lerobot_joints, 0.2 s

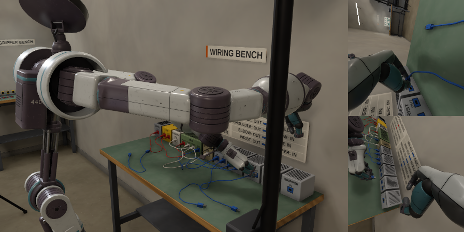R joints 88 67 -76 70 -72 61 122, 762 -584 304, 15 -13 -98, 63 77 0, 14, tips 24 34 133, 26 83 136, 9 55 93. L joints 90 -8 -116 69 25 -19 17, 703 -410 90, 70 -15 -70, 19 98 -2, 1, tips 21 -43 153, 24 -74 155, 9 -56 79. Torso joints 558. Base. Camera -370 -1276 739, 58 77 -27, 80 -60 -2
{"right_j1.pos": 87.8, "right_j2.pos": 67.0, "right_j3.pos": -75.6, "right_j4.pos": 69.7, "right_j5.pos": -72.1, "right_j6.pos": 60.8, "right_j7.pos": 121.6, "right_grip.pos": 12, "right_thumb_x.pos": 23.9, "right_thumb_y.pos": 33.8, "right_thumb_z.pos": 133.3, "right_index_x.pos": 25.7, "right_index_y.pos": 82.8, "right_index_z.pos": 135.6, "right_middle_x.pos": 8.7, "right_middle_y.pos": 54.6, "right_middle_z.pos": 92.6, "left_j1.pos": 89.6, "left_j2.pos": -7.9, "left_j3.pos": -116.2, "left_j4.pos": 68.6, "left_j5.pos": 24.7, "left_j6.pos": -19.1, "left_j7.pos": 16.7, "left_grip.pos": 1, "left_thumb_x.pos": 21.0, "left_thumb_y.pos": -43.1, "left_thumb_z.pos": 153.1, "left_index_x.pos": 23.9, "left_index_y.pos": -73.6, "left_index_z.pos": 154.9, "left_middle_x.pos": 8.8, "left_middle_y.pos": -55.8, "left_middle_z.pos": 78.8, "t1.pos": 557.9, "forward.pos": 0.0, "left.pos": 0.0, "turn_left.pos": 0.0}

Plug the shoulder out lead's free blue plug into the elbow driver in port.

{"right_j1.pos": 87.9, "right_j2.pos": 67.0, "right_j3.pos": -75.6, "right_j4.pos": 69.8, "right_j5.pos": -72.1, "right_j6.pos": 60.8, "right_j7.pos": 121.7, "right_grip.pos": 12, "right_thumb_x.pos": 23.9, "right_thumb_y.pos": 33.1, "right_thumb_z.pos": 133.3, "right_index_x.pos": 25.0, "right_index_y.pos": 82.1, "right_index_z.pos": 135.5, "right_middle_x.pos": 8.7, "right_middle_y.pos": 54.6, "right_middle_z.pos": 92.7, "left_j1.pos": 83.9, "left_j2.pos": -10.7, "left_j3.pos": -108.5, "left_j4.pos": 62.9, "left_j5.pos": 24.4, "left_j6.pos": -29.1, "left_j7.pos": 12.9, "left_grip.pos": 0, "left_thumb_x.pos": 23.1, "left_thumb_y.pos": -57.8, "left_thumb_z.pos": 148.8, "left_index_x.pos": 26.0, "left_index_y.pos": -59.8, "left_index_z.pos": 150.2, "left_middle_x.pos": 8.7, "left_middle_y.pos": -55.8, "left_middle_z.pos": 79.6, "t1.pos": 557.7, "forward.pos": 0.0, "left.pos": 0.1, "turn_left.pos": 0.0}
